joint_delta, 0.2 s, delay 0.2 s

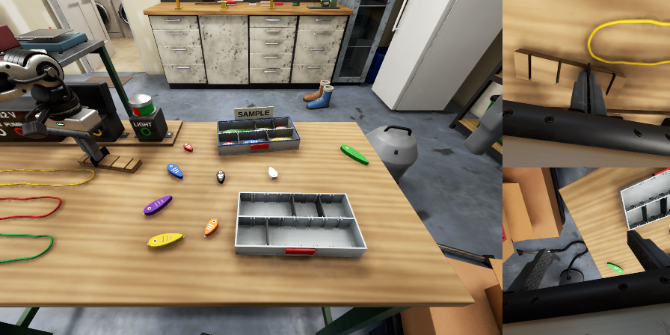R joints 131 67 -96 118 -60 110 -121, 321 -279 1088, 0 0 -100, 8 100 0, 110. L joints 94 66 -99 79 -87 85 -172, 473 446 878, 0 0 -100, 7 100 0, 1. Torso joints 349. Base. Head 6 45. Camera 121 9 1225, 71 8 -70, 11 -99 0

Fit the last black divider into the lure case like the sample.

R500501500500500500500500 L578502484533520557530499 E499500
